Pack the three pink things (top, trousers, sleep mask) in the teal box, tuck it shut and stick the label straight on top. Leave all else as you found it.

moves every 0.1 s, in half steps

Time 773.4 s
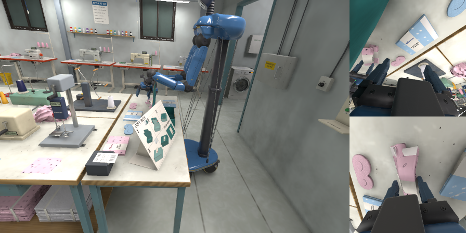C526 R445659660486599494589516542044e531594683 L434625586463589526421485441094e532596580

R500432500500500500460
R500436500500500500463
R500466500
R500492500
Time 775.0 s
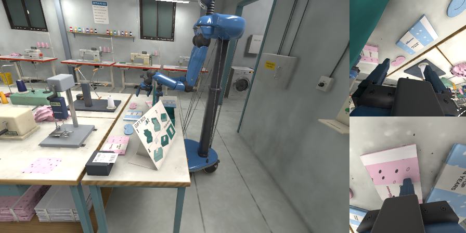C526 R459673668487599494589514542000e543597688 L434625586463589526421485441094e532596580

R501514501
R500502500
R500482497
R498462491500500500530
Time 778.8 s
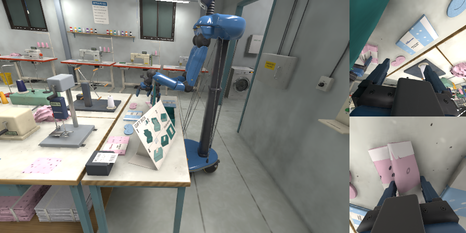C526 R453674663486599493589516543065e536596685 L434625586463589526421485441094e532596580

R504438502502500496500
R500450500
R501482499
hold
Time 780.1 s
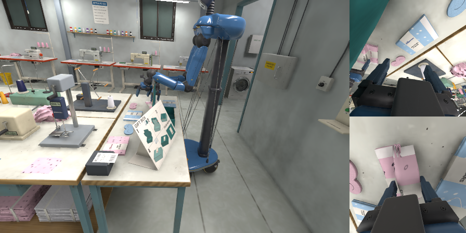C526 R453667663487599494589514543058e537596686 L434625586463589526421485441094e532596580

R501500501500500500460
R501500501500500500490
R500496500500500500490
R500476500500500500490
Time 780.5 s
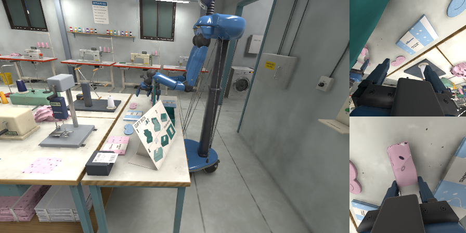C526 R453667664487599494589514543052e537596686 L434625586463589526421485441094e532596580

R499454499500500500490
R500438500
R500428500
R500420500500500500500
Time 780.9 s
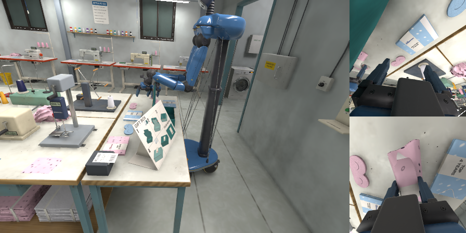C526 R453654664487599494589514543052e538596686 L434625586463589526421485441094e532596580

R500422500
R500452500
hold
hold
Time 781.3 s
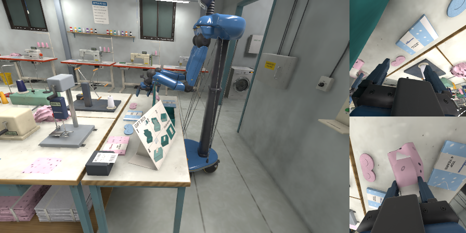C526 R453643664487599494589514543052e538596686 L434625586463589526421485441094e532596580

hold
R527482492497508503500 L470472497488514505500
R556464482495516507500 L440442492475528509500
R571456477495520507500 L421424490470534508500
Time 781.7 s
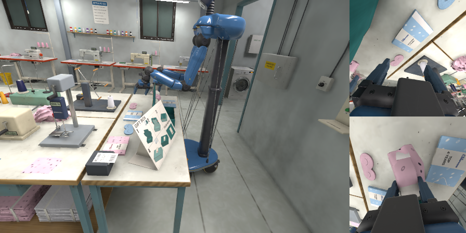C526 R459639662484598493591517537052e544597687 L428619585463590521416477451094e524594580

R577452475493522507500 L416418490467538511500
R579450475493524507500 L410414489465540512500
R578450476491524505500 L411416488465538509500
R574454477491522505500 L420422491467534508500
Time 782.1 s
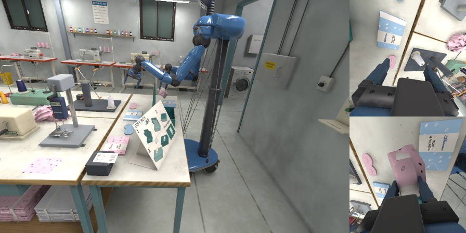C526 R476628656477597491595524519052e559598691 L408601583461591509409462485094e503583580

R563462481491518505500 L431434492473530508500
R536478489494510503500 L461462495486518505500
R512492495 L489486499
L500498500499500501500
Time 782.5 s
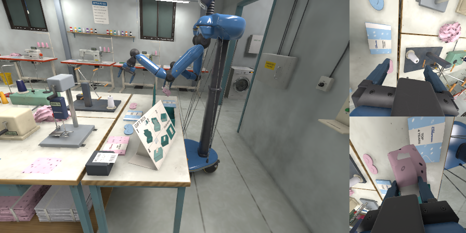C526 R485623654474596489596527510052e565598695 L399592582458591503409458504094e493577581

hold
hold
B500500501
L500500500 B499502507
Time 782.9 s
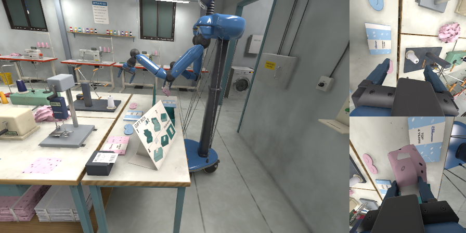C526 R484623653474596489596527510052e565598694 L399592581458591503409458504094e494577581

B498507518
B496512532
B494515544
B493519554
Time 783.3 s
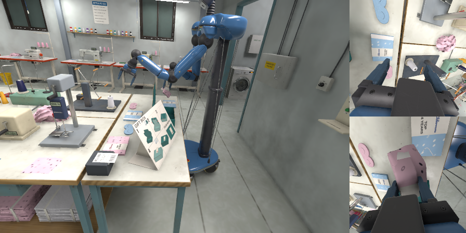C526 R484623641476596486595527519052e561598689 L405592562458591498409458495094e500577570

B492522563
B490524569
B489524572
B490525573
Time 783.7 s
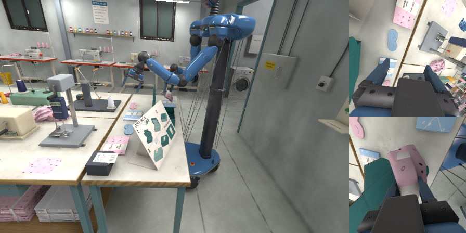C526 R489623612479596482589527538052e554598675 L428592518459591490412458477094e520577545

B490524573
B491523568
B492521561
B493518553
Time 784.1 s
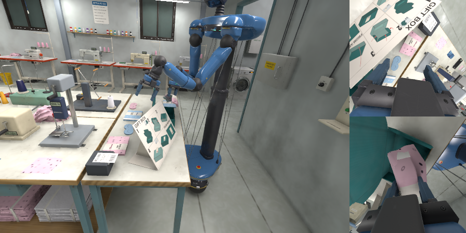C526 R501623584483596478579527555052e550598659 L461592479462591482419458459094e544577526

B494514542
B496510530
B498506516
hold
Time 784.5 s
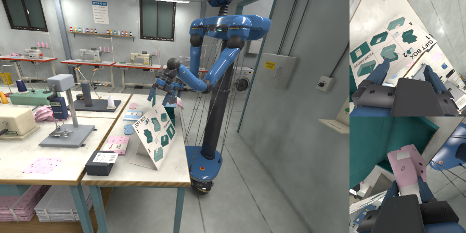C526 R508623572485596477573527563052e550598652 L478592465463591479423458451094e556577519

hold
L497500503
hold
hold
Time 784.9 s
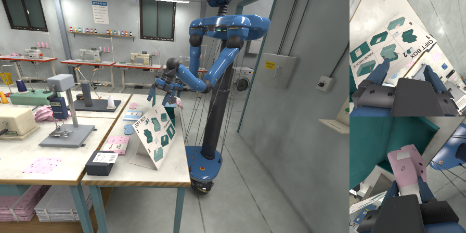C526 R507623573485596476573527563052e550598652 L477592465464591478423458452094e556577519

hold
R463508501503526503500
R422518505505550506500
R405522507505560509500
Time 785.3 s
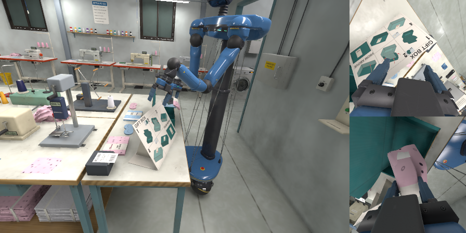C526 R502624573481596480581527553052e548598648 L478592465464591478423458451094e556577519

R405524507504562510500
R409522506502560511500
R416518505504556513500
R450508504502536509500
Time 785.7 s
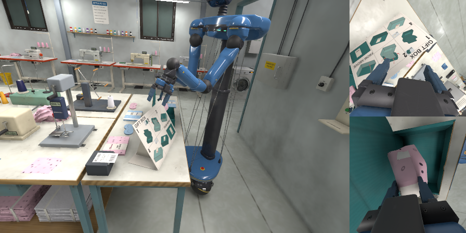C526 R479630574467594497594533509052e543598639 L477592465464591478423458452094e556577519

R484502503
hold
R501498501
hold
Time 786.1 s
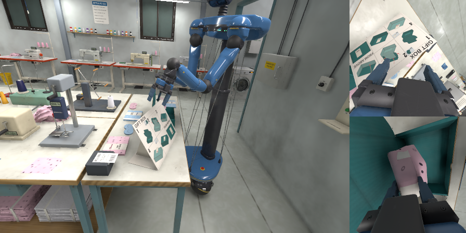C526 R477631575466594499594534504052e542598638 L478592465464591478423458452094e556577519

hold
R490528498501500501500
R479556497500500503500
R475564499498500504500
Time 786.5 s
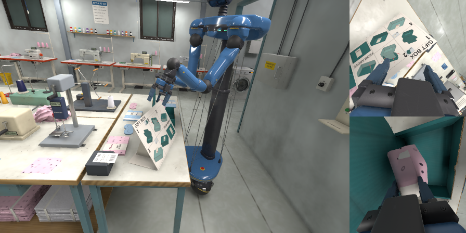C526 R475637574465594499594535504052e542598638 L478592465464591478423458451094e556577519

R476566500500498506500
R486580499
R497592500
R514578501499500499500
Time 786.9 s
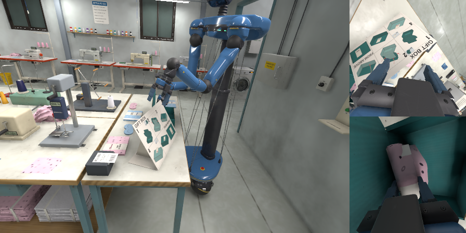C526 R472655574463593499593537504052e542598639 L478592465464591478423458452094e556577519

R528556502499500496500
R534542502499500496500
R531532502499500496540
R521532503500500494540
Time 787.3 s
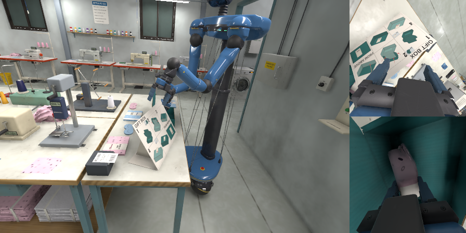C526 R478662574465594498594535504051e543598640 L478591465464591478423458452094e556577519

R504526502500500497540
R493514498499500501536
hold
hold
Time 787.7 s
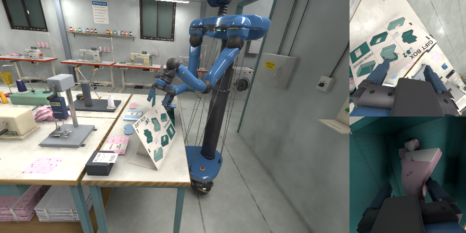C526 R478666574466594499594534504091e543598640 L477592465464591479423458451094e556577519

R507498502500500497500
R525506501499500484500
R541514501502500472500
R541510501502500469500
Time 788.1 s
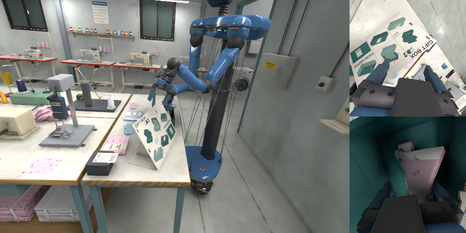C526 R482667575474596499596526504094e543598640 L478591465464591478423458452094e556577519

R535498501500500473500
R523466501
R511434501501500501500
R508426500500500508500
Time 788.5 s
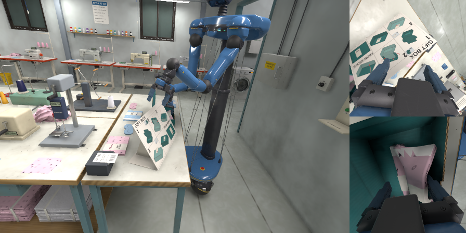C526 R488663575488599499599512504094e543598640 L477592465464591479423458451094e556577519

R507432502500500508500
R507436502501500510500
R506442500501500510500
R503464500
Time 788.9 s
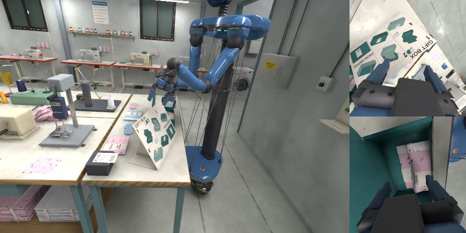C526 R490646575480598499598520504094e545598643 L478592465464591478423458452094e556577519

hold
hold
hold
R492528497
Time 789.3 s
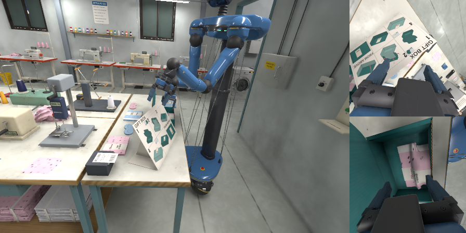C526 R490645575479598499598521504094e545598643 L478592465464591478423458452094e556577519

R488556495
R492562497
R499556499
R503550500
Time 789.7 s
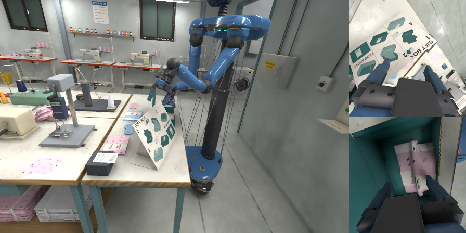C526 R489657574479598499598521504094e544598642 L478592465464591478423458451094e556577519

R501546501
R497540500
R490534501
R482526500
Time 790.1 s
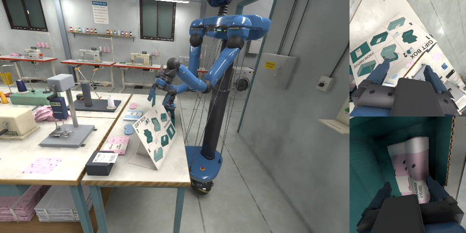C526 R488666574479598499598521504094e544598641 L478592465464591478423458452094e556577519

R476520500
R475514499
R479510500
R489504499
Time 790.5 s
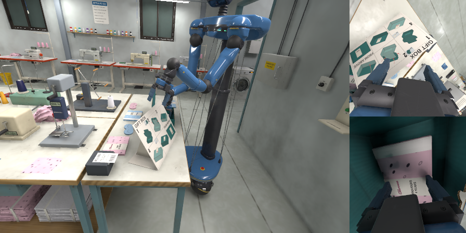C526 R483669574480598499598520504094e541598638 L478592465464591478423458452094e556577519

R497494500
R504462499
R513426499
R523406501
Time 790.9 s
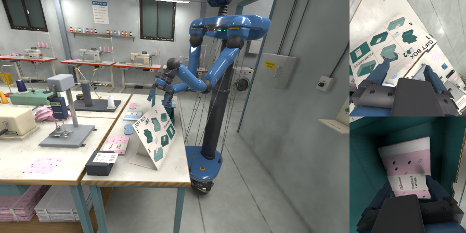C526 R484661574479598499598521504094e543598639 L478592465464591478423458451094e556577519

R530408503
R520440501
R508480500
hold
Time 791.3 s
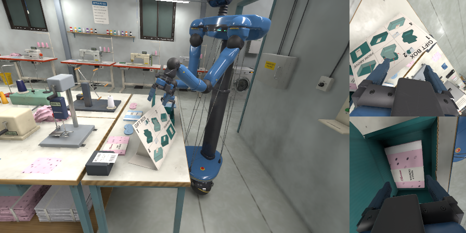C526 R488648574479598499598521504094e544598641 L478592465464591478423458452094e556577519

hold
R520482520493500495500
R542464541486496491500
R556454554481494490500
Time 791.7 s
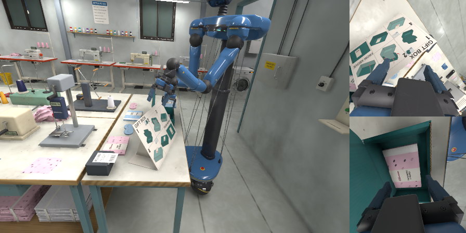C526 R492645578483598494598518505094e548598647 L477592465464591479423458451094e556577519

R562450557479494492500
R559452554479494492500
R547458544482494492500
R527476524490496495500
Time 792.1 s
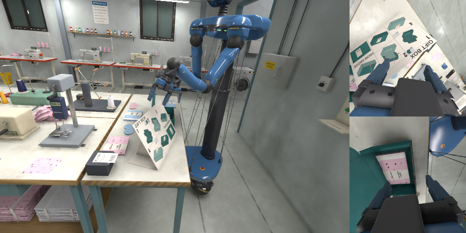C526 R504634590489597478599513507094e561595662 L478591465464591478423458452094e556577519

hold
R500500500
hold
hold
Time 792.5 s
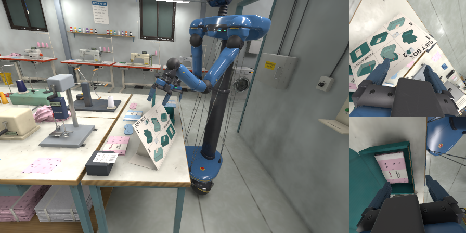C526 R505633591490597477599512507094e562594663 L478592465464591479423458451094e556577519

hold
hold
R500500503
hold
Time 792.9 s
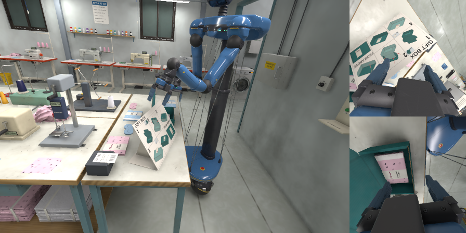C526 R505633591490597477599512507094e563594663 L478592465464591478423458452094e556577519

hold
hold
B501501503
B504503512
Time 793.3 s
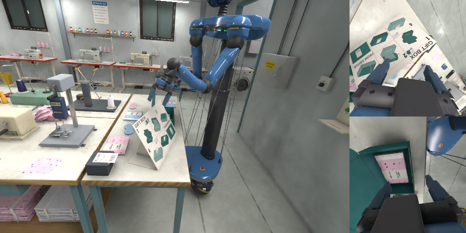C526 R505633590490597477599512508094e562594663 L479592464464591478424458451094e556577518

B508507523
B511511535
B514515546
B517518556
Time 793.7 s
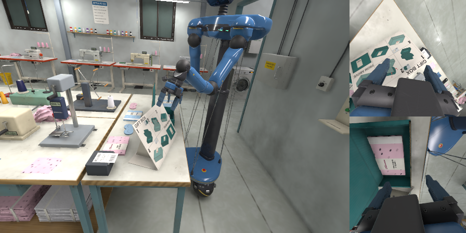C526 R506633576493597476598512518094e556594653 L492591448466591474429458444094e564577509

B520521564
B521523569
B522524573
R503498500 B523525576
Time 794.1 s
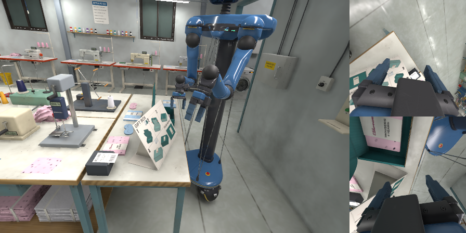C526 R514634541498597475591512540094e545594632 L531592413473591467444458428094e584577492

B523525575
B522524572
B520522568
B518519562
